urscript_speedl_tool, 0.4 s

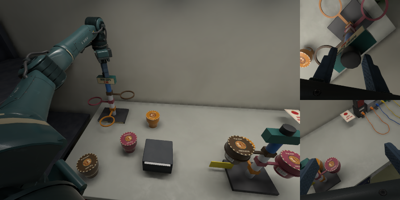R 542 138 75, 42 57 71, 86 0 -51, 110. L -220 294 631, 1 100 1, -45 0 90, 42. Base. Head 35 36. Camera 1434, 0 59 81, 100 0 0

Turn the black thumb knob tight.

speedl(in_tool([0.000, 0.000, 0.000, 0.00, 0.00, 0.00]), a=5) # right
rq_move(0) # right
speedl(in_tool([-0.001, 0.000, 0.000, 0.00, 0.00, -0.01]), a=5) # left
rq_move(255) # left
set_base([0.000, 0.000, 0.000])
set_head([0.00, 0.00])
